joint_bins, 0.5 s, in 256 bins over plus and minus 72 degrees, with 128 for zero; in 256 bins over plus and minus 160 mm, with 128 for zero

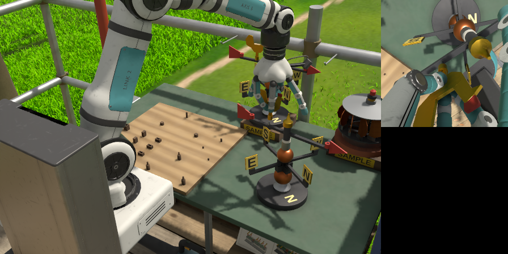R joints 20 17 99 -2 66 170, 548 -184 299, -4 -1 -100, -98 18 4, 2, tips 0 -9 147, 92 -30 144, 6 6 149, -6 8 147, -90 -29 145. Torso joints 652. Base. Camera -421 -590 901, 68 49 -54, 56 -83 -5

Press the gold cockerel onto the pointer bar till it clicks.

127 129 127 126 129 124 0 128 128 128 128 128 128 128 128 128 128 128 128 128 128 128 128 128 128 128
